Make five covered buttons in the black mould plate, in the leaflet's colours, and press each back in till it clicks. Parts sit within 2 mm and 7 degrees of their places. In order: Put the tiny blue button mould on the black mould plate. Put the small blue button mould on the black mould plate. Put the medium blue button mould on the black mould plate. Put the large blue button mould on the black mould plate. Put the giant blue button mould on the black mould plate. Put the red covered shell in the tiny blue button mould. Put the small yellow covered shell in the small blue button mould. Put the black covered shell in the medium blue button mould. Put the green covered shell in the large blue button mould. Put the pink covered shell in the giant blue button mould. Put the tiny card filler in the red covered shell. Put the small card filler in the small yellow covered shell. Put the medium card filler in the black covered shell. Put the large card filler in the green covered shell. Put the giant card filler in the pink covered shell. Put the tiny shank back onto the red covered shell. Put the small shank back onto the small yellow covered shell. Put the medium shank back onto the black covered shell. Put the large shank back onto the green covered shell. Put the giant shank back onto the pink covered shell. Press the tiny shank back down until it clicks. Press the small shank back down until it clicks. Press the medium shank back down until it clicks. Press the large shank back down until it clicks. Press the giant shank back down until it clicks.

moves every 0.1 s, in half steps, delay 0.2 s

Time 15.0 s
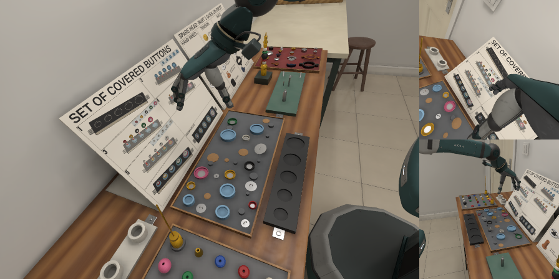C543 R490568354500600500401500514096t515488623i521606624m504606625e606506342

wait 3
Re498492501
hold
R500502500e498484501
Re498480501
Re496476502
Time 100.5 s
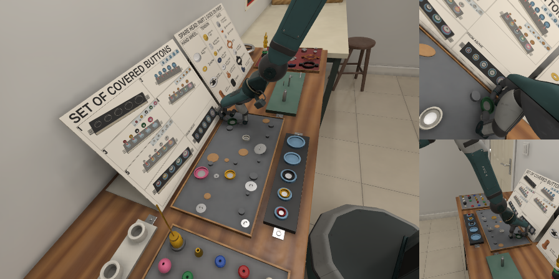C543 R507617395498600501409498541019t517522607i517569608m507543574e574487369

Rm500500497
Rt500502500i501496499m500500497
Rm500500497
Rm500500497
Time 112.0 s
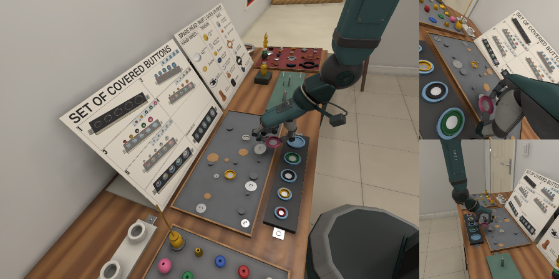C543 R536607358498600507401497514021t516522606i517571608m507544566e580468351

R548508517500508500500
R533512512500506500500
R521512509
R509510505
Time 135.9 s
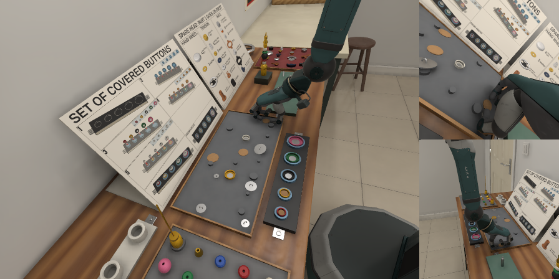C543 R536618393497600502413497549014t517526606i517567608m506543574e580480373

Rt501503501
Rt500499500i500499499
Rt500501500i500498499m500500497
Rt500500499
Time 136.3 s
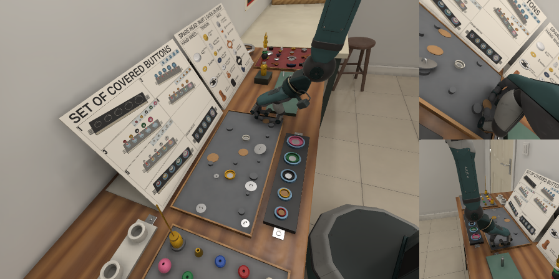C543 R536618393497600502413497549009t517529606i518563608m506543574e580480373

Rt501502499i501497499m500500497
Rm500500497
hold
Rt500501500i500496499m500500497
R500500500
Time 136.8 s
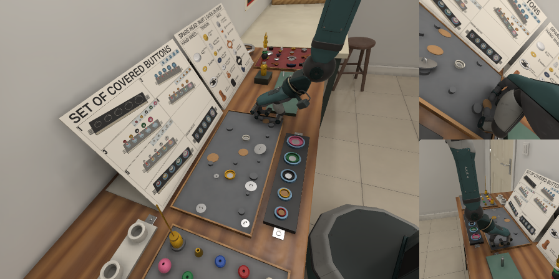C543 R536618393497600502413497549009t518530606i518563608m506543570e580480373

R500494500
R500484500m500501498
R500470500
R502464488500498500500
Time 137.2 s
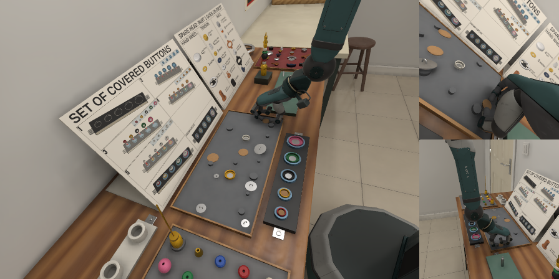C543 R536617393497600502413497549009t518530607i518563608m506544567e580479373

R501460471500494500500
R501468450500490500500
R503480429500486500500
R504492416500482500500
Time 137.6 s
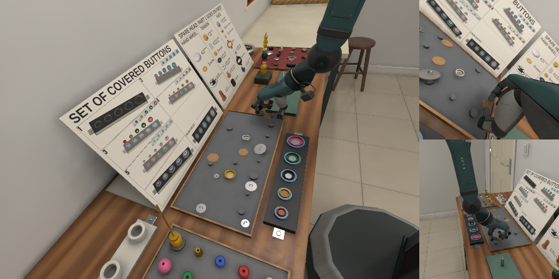C543 R536609389497600502411497546009t518530607i518563608m506544566e583473369

R502498406500478500500
R501500400500476500500
R503500397499476498500
R504500394497476499500
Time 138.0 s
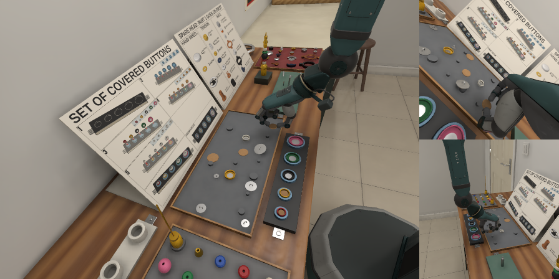C543 R537608371497600502406496533009t518530607i518563608m506544566e582469361

R504500394498476501500
R502500402498476501500
R502500412500478500500
R501502426500482500500
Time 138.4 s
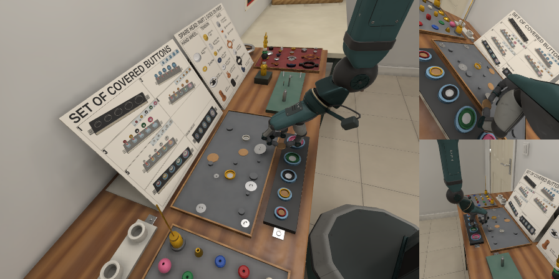C543 R538608350497600501401496516009t518530607i518563608m506544566e579468349

R501502439498486501500
R500504454498490501500
R501508467500492500500
R500508480
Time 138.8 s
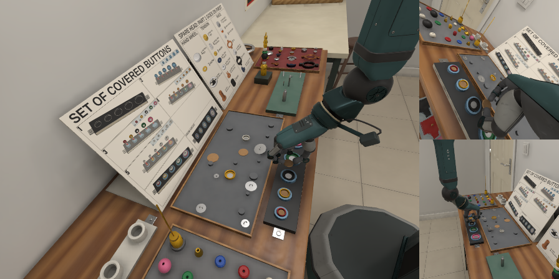C543 R538608337496600500400496504009t518530607i518563608m506544566e578469340

R500506489500498500500
R500504496
R500502500
hold
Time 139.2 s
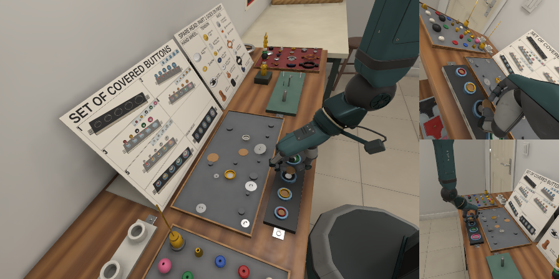C543 R538609333497600500400497501009t518530607i518563608m506544566e577470337

hold
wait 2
R501508502
R501518502499500503500
R501520502t499502499
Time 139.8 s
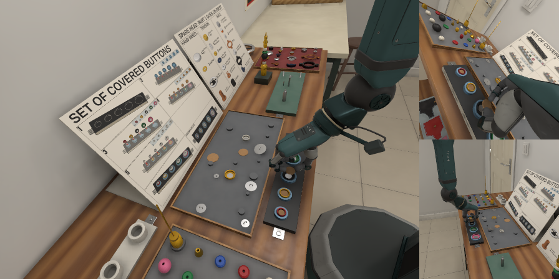C543 R538610333496600500400496501009t518530607i518563608m506544566e577470337

R501516502
R501510502501500502500
Ri501497499
Rt500500499i500499500
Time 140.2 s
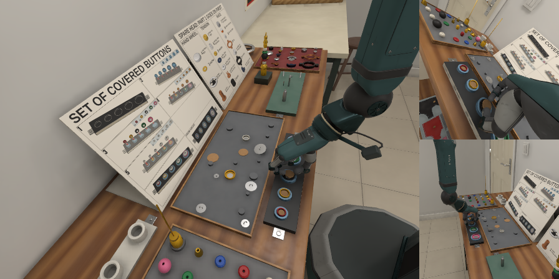C543 R538613334495600500400495501009t517530607i518563608m506544566e574474337

Rt500499500i500501500
R500498500t500496500i499503500
Rt500496501i500504500
Rt500497500i500504500m500500502
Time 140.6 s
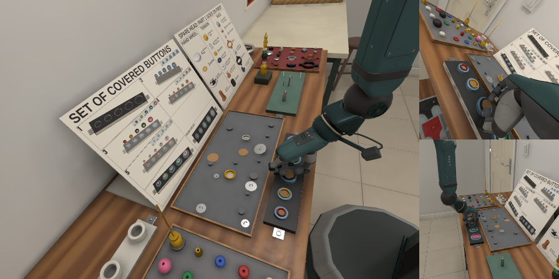C543 R538614334495600500400495501010t517529606i518563608m506544566e573475337

Rt500499500m500499505
Rm500500505
R500500500m500500505
hold
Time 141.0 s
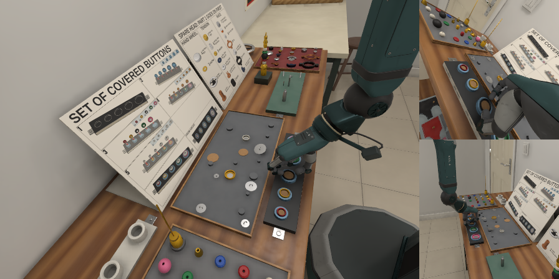C543 R538613334495600500400495501016t517525607i518568608m506544569e574474337

R500492500t500501500m500500502
R498484501498502501500t500499500i500502500m500500501
R493476509496506500500
R484474520494512500500
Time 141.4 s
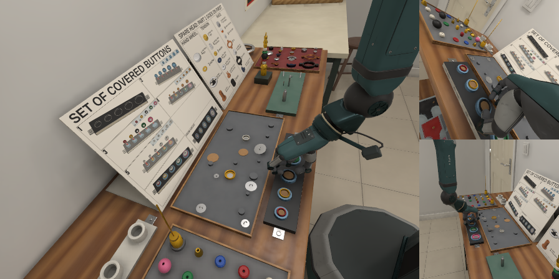C543 R538612334495600500400495501016t517526607i518568608m506544573e574474337

R476480530492518501500t500499500m500500501
R468488537487524501500
R461496547486530502500
R457498553484532504500
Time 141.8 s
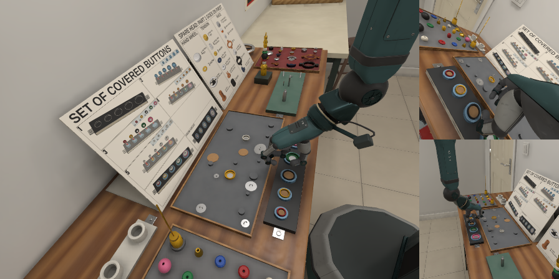C543 R534608338494600496401494512018t517524607i517570608m506544574e577470339

R454500556484532504500
R454500556484532504500
R459502552486528504500
R465504545488524503500
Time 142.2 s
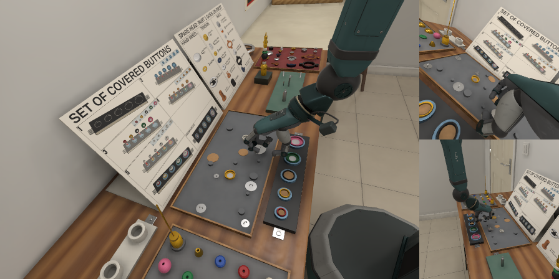C543 R524608348490598486406495535018t517524607i517570608m506544574e576471346

R470506538491520504500
R478510531493516503500
R485514521494512502500
R490516513496506502500
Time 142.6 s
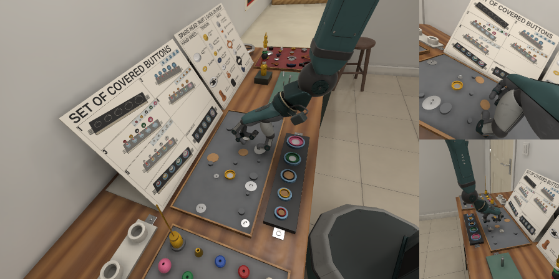C543 R517609356484597479414497550018t517524607i517570608m506544574e575474351

R497512508
R500506504
R501502502
hold
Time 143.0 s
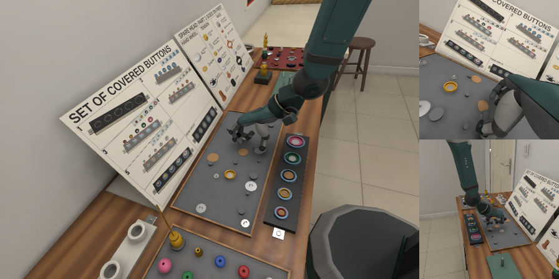C543 R515611358483596478416498554018t517524607i517570608m506544574e573478352

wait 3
R491504499
R484508498
R484518498
R488524498
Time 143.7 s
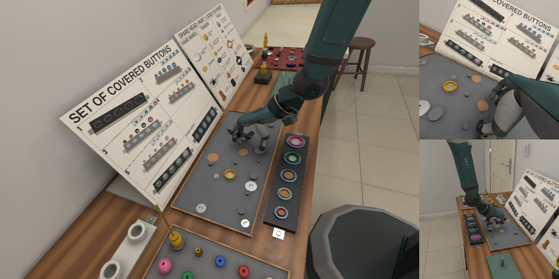C543 R515612359483596478416497554018t517524607i517570608m506544574e573478353

R496524500
R498518501
R500512500
R502506499
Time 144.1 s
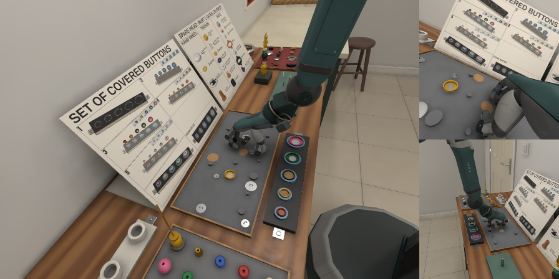C543 R512616358483596477416498554018t517524607i517570608m506544574e571483353

Rt500505500i500494499
R500504500
Ri500495500
Rt500499501i500499500
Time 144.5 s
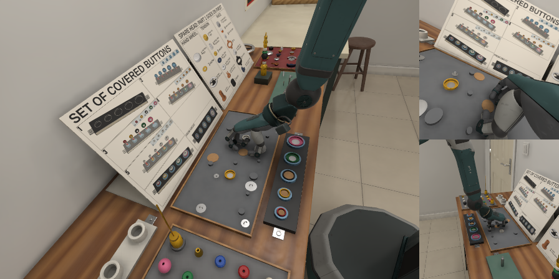C543 R512617358483596477416498554016t517525606i517569608m506544574e570484353

Rt499500500i501498499m500500498
Rt500501499i501497498m500500497
Rt500502500m500500497
Ri500496499m500500497
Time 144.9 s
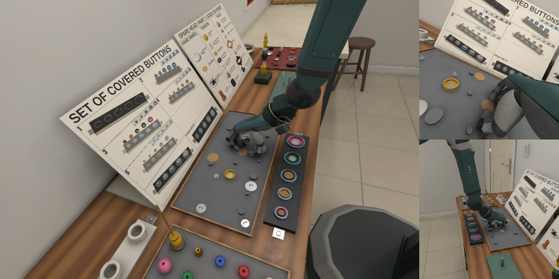C543 R512617358483596477416498554014t517526606i518566608m506544573e570484353

Ri500496499m500500497
Rm500500497
Rm500500497
hold
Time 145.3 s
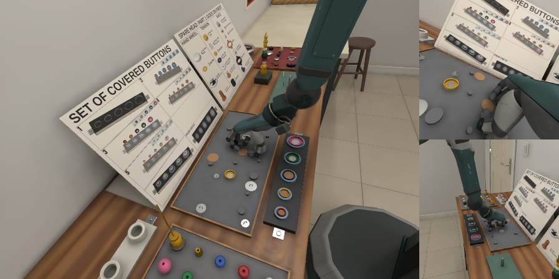C543 R512617358483596477416498554013t518527606i517566608m507544569e570484353

R500498500
R500492500
R500480500
R504468500i501497499
R516462496m500500501
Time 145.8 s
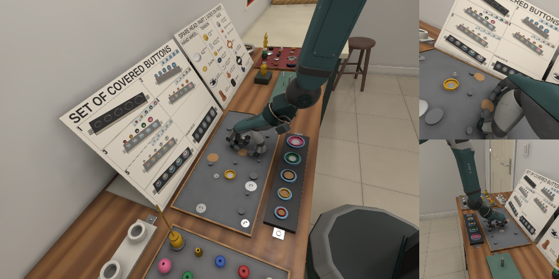C543 R512617358483596477416498553013t518527607i517566608m507544567e570483353

R530464490
R550472484500498500500
R565484479
R576494475
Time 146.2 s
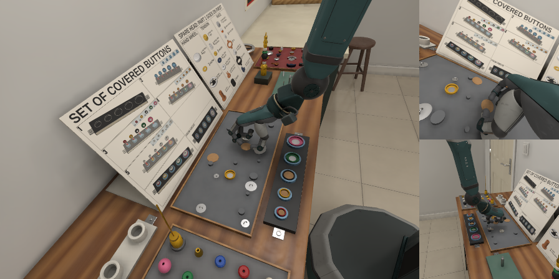C543 R515610357483596477416497553013t518527607i518566608m507544568e574476352

R582498472499498498500
R576500475
R566502477500498500500
R553504482500498500500
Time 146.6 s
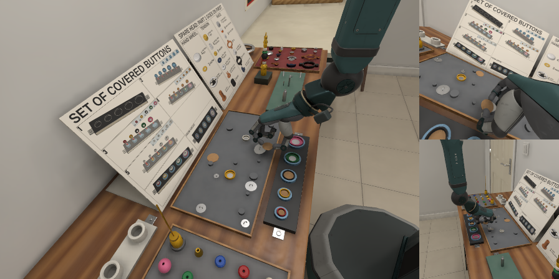C543 R531607352483596477415497552013t518527607i518566608m507544568e577471350

R541504485
R528506490
R518508492
R509508496
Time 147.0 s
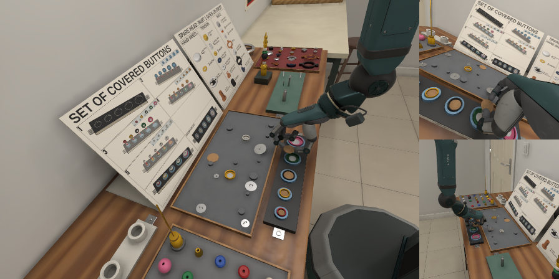C543 R542608349483596477414497551013t518527607i518566608m507544568e577471349

hold
R500502500500500500500
hold
hold
